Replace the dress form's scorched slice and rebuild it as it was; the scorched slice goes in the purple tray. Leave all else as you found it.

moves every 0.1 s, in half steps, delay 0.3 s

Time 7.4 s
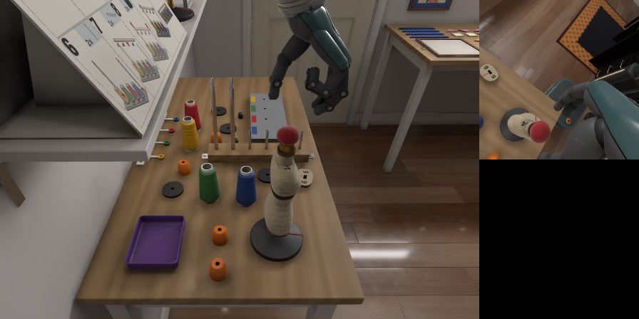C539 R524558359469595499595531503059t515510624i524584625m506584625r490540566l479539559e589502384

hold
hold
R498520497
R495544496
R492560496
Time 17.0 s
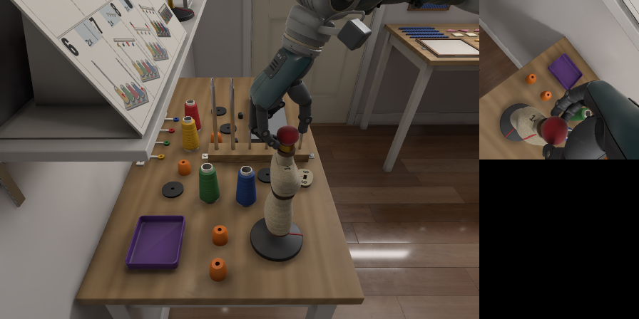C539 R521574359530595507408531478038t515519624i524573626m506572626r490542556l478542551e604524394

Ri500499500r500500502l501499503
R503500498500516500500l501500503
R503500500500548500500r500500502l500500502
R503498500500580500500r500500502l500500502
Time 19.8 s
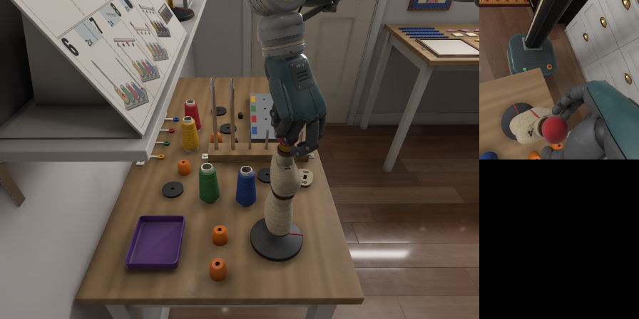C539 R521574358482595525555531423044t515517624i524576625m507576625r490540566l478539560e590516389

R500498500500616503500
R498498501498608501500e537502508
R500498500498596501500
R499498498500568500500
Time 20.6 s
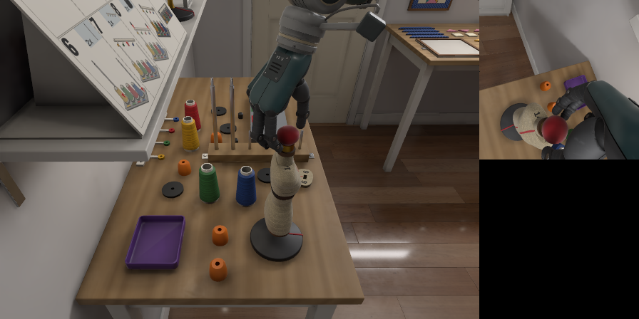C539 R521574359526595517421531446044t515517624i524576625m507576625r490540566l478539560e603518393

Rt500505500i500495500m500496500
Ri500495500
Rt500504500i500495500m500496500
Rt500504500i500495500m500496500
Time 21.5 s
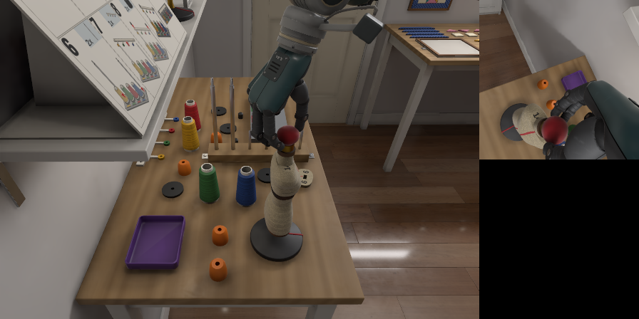C539 R521574359526595516419531450033t515522624i524571626m507570625r490540566l478539560e603518393

R505502494500406497500t501511498i500492498m500495498r500500497
R505500494502392499500t500511498r500500497l501500497e468496493
R507500495500384500500t500512497i499492498m499494498r500500497e464494491
R508500497500382500500t500514497i499492498r500500497e460492489
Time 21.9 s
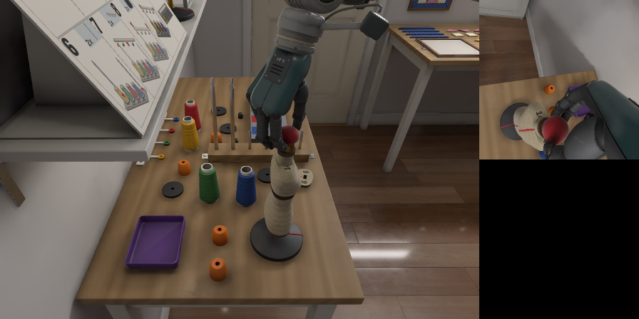C539 R521574359520595524438531428031t515523624i523570626m507570625r490540563l479539557e602518393

R508500497499382498500t501515496i499491498m500493498r500500497l500500498e459492487
R508498497500382497500m500493498l500500498
R506498498502380499500r500501498
R507498500500380500500t501515497r500501498l500501498
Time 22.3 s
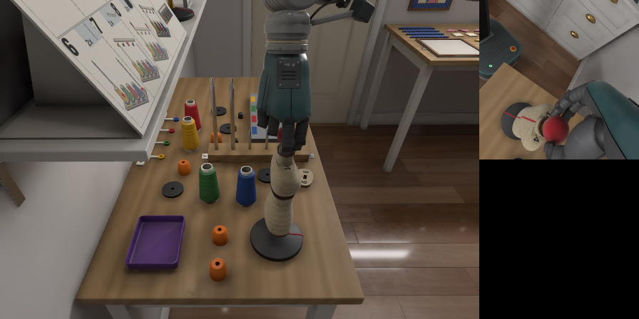C539 R521574358497595531509531405030t515524624i524569625m506569625r490540560l479539554e595517391

R507498500499382498500e476494490
R506498501500382497500
R504498502502382499500r499501499l500501499
R504498502502382499500
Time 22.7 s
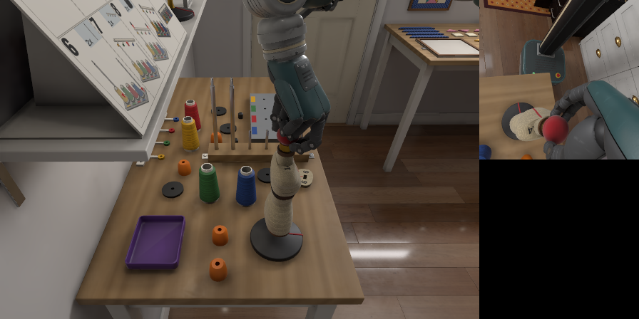C539 R522575358474595518576532443030t515524624i524569625m506569625r490540558l479540552e588516389

R502498503502382499500e499498498
R501498502500382497500m500494498r500502499l500501500
R501498502500382497500
R498498501502382499500e524504510
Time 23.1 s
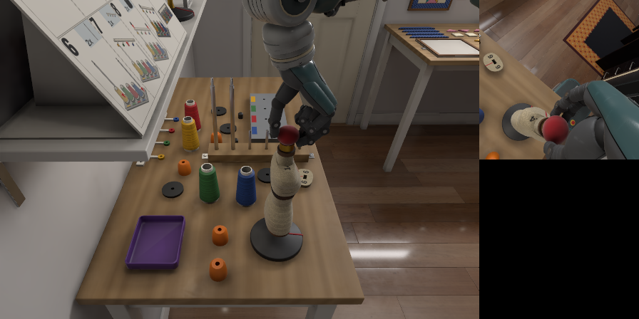C539 R522575358469595494593532518030t515524624i524569625m506569625r490541556l478541551e586515388

R498498501502382499500
R497498500502382499500
R497498500502382499500
R496498498502382499500e543516516
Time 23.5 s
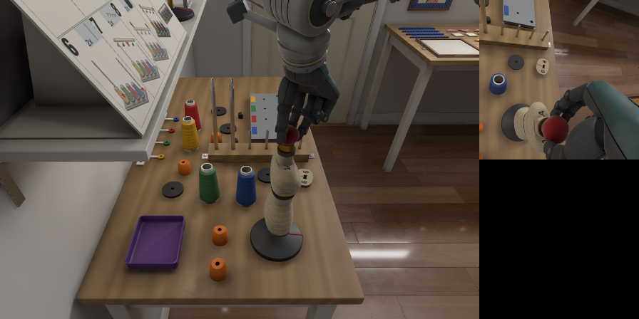C539 R522575359483595474550531581030t515524624i524569625m506569625r490543556l478542551e589516389

R497498495502382499500
R497498495500382500500
R497498495500382500500e540518511
R498498494501380502500
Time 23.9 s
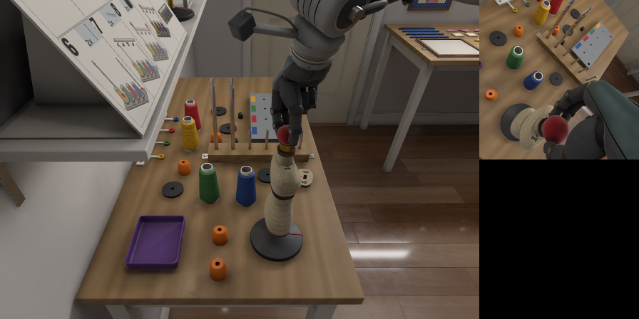C539 R522575359509595470474531592030t515524624i524569625m506569625r490543556l478542551e596519392

R499498491501382502500
R499498491501384502500
R500498493500396500500
R501498494501416502500e506502501
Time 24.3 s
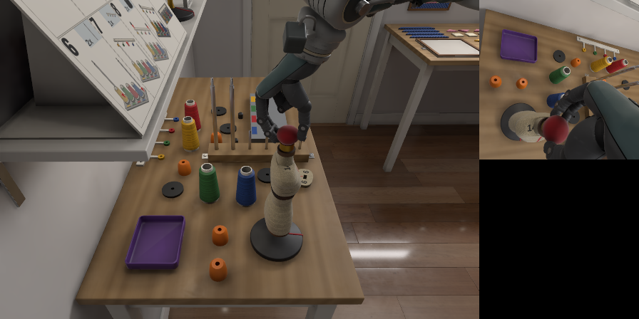C539 R522574359528595486415531543030t515524624i524569625m506569625r490543556l478542551e603522394

R501498494501450502500
hold
R500500497498496501500
hold
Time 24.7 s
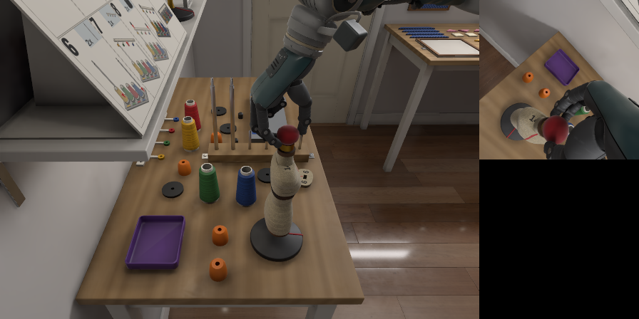C539 R522574359530595506407531481030t515524624i524569625m506569625r490543556l478542551e604524394

hold
Rt501511498i499493499m500495499
Rt500504500i500498500m500498500
Rt500499500i500501500m500501500
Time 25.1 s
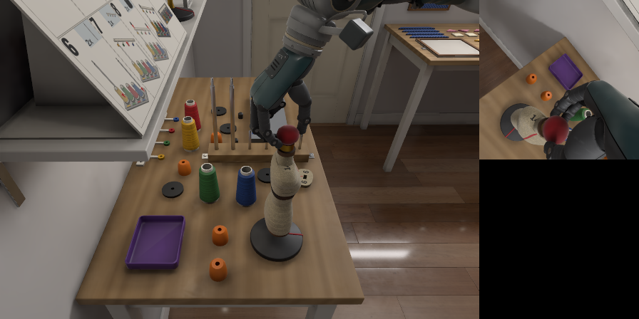C539 R521574359530595507408531477030t515524624i524569625m506569625r490543556l478542551e605523394

Rt500499500i500502500m500502500
R503498498t500499500i500502500m500502500
Rt500499500i500503500m500503500
Rt500495500i500507500m500505500r500499501l500499501
Ri499506500m500505500r500497503l500500503
Rt501497500r500498506l501498505
Rl500499503
Rr500500503l501498505
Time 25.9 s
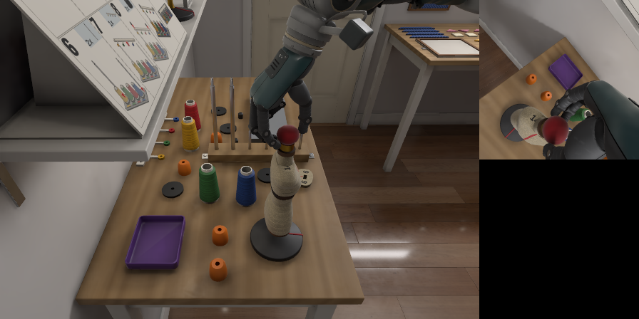C539 R521574359530595507408530477038t514520625i525573626m506573625r490542556l478542551e605524394

Rr500500502
R500500497502506499500r500500502l501499503
R502500499500532500500r500500502l500500502
R503498500500564500500r500500502
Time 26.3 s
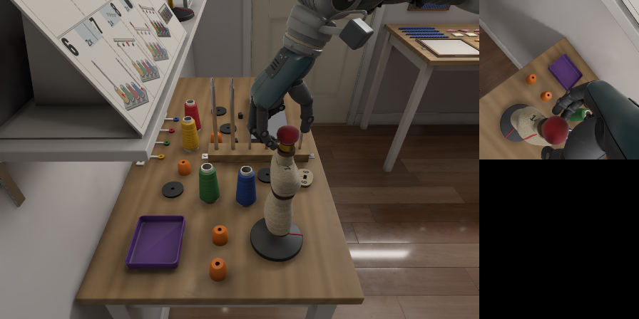C539 R521574359530595507408530477045t515517625i524577626m506576625r490540562l478540556e605524394

R506498501500594500500r500500502
R504498499501610502500r500500502
R503498500501616502500e481482494
R503498500500618500500
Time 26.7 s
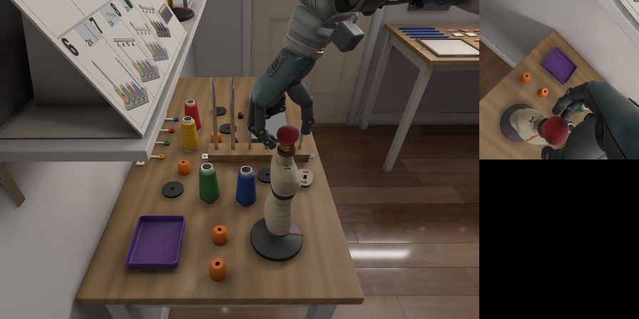C539 R521574359531595500405531498045t515517625i524577626m506576625r490540564l478539559e605524394

R504496499500618500500
R506500498500618500500
R506498498500618500500e462480488
R508498497500618500500
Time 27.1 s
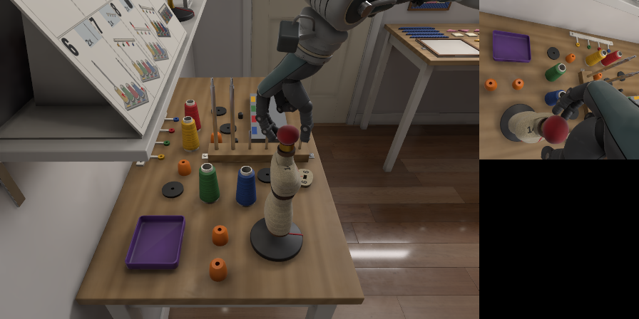C539 R522574359522595478432531566045t515517625i524577626m506576625r490540566l478539560e602521393

R508498497501618502500
R507500495501618502500e462486485
R505500494500620500500e468484486
R504498495500620500500
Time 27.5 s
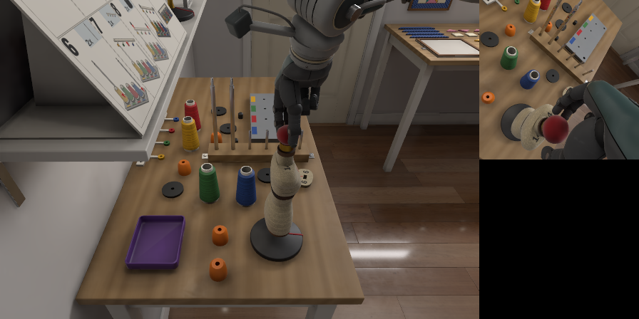C539 R522574359502595469493531595045t515517625i524577626m506576625r490540566l478539560e594517391

R503498493498618501500
R503498493500618503500
R503498493501618502500e493500497
R503500493500618500500
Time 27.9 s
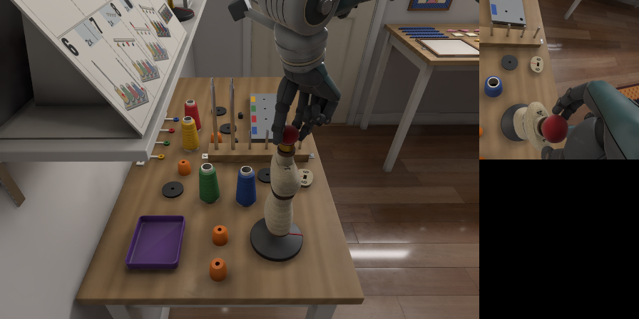C539 R522574358477595480572531562045t515517625i524577626m506576625r490540566l478539560e587515388

R500500493500618500500
R500500493500618503500e515504507
R498498494500618503500
R499496496500618503500
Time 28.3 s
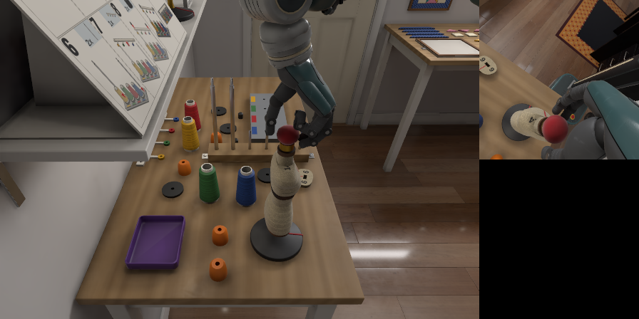C539 R522574358469595501595531499045t515517625i524577626m506576625r490540566l478539560e585515387

R498498497498618501500
R498498497498618501500e535504512
R498500497500616500500
R497498500501616502500
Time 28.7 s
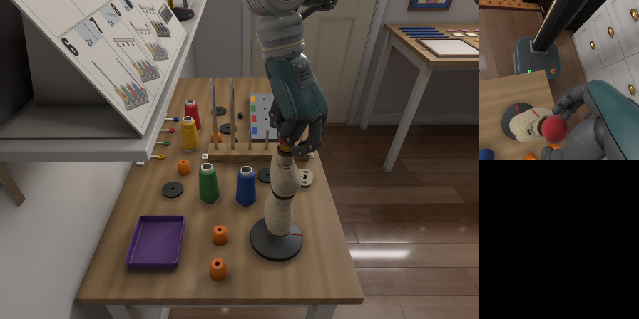C539 R521574358482595525555531423045t515517625i524577626m506576625r490540566l478539560e589516389

R498498501501618502500
R498498501500616503500
R500498500498602501500e535504507
R499498498498584501500
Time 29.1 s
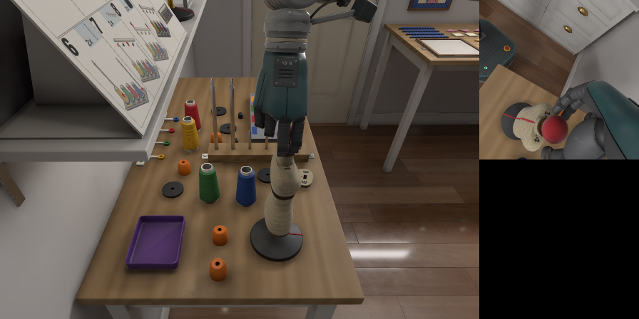C539 R521574359506595531481531407045t515517625i524577626m506576625r490540566l478539560e596517391

R500498497501550502500
R502498496500520500500
R503498498500504500500
R500498497
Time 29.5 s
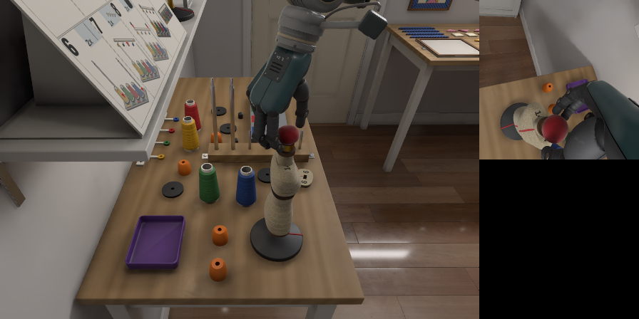C539 R521574359524595520428531438045t515517625i524577626m506576625r490540566l478539560e603518393

hold
Rt500503500i500496500m500497500
Rt500505500i500494500m500495500
Rt500505500i500494500
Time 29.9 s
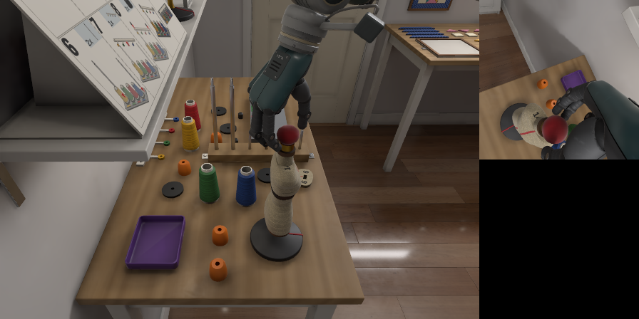C539 R521574359526595516419531450045t515517625i524577626m506576625r490540566l478539560e604518393

Rt500505500i500493500m500495500
Rt500504500i500493500m500495500
Rt500499500i500498499m500495500
Rt500504499i500496499m500499500
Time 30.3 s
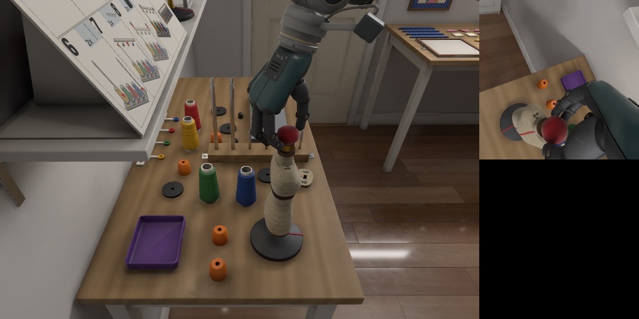C539 R521574359526595516419531450035t515521625i524571626m506572625r490540566l478539560e604518393

Rt500511497i499494498m500497498r500500498l501500498
Rt501517496i499491498m500495498r500500497
R503498498t501516496i499490497m500494497l501500497
Rm500493498r500500497
Rr500500497l501500497
Ri498490498
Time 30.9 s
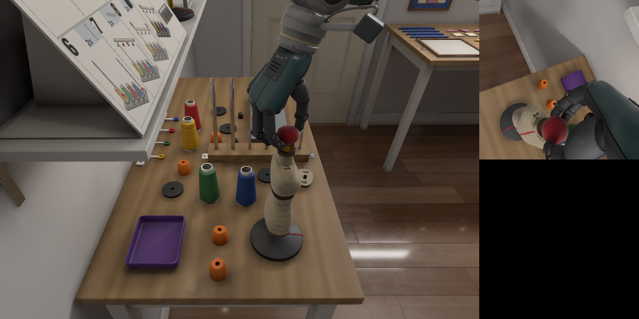C539 R521574359526595516419531450031t515523624i524570626m506570625r490540564l479539558e604518393

Rr500500497l500500498
Rl500500498
hold
R503498498500494500500r500501498l500501498
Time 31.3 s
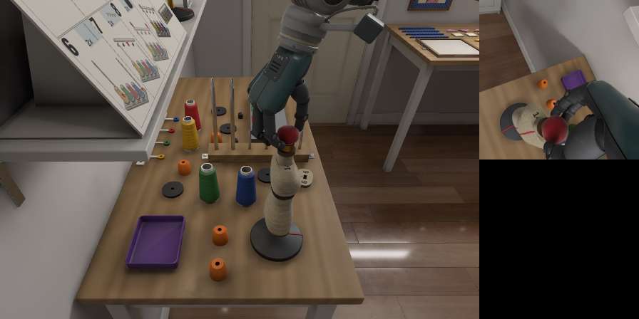C539 R521574359526595516419531450030t515524624i524569625m506569625r490540561l479539555e604518393

R502500496500468500500
R504502495500436500500
R505502494502406499500r500501499l500501499e474494494
R507500495502390499500e467490491
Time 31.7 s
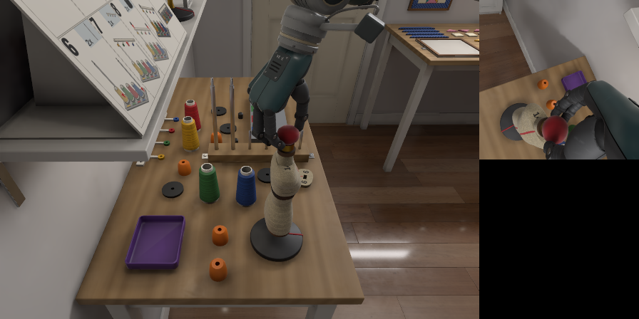C539 R521574359526595517421531447030t515524624i524570626m506569625r490540558l479540553e604518393

R507500495502384499500
R508500497499382498500r499501499l500501499
R508500497499382498500
R506500498502382499500e461490486
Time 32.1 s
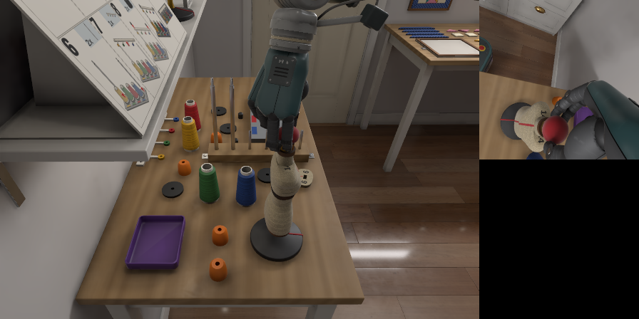C539 R521574359509595530470531410030t515524624i524569626m506569625r490541557l478541552e599517392

R507500500502382499500
R506500501502380499500
R506500501499380498500
R504500502502382499500e483496493
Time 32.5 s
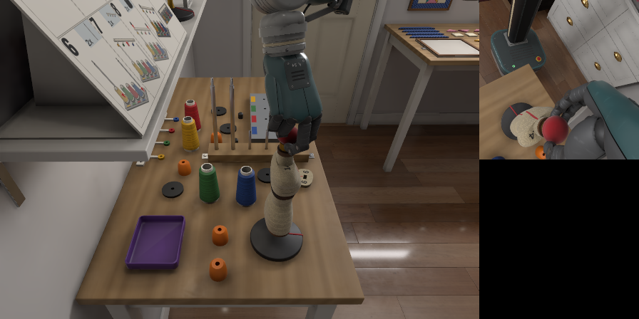C539 R521574358484595527546531417030t515524624i524569626m506569625r490542556l478542551e591516390

R504500502502382499500
R502498503502382499500
R501498502500382497500e500500500
R500498503500382497500
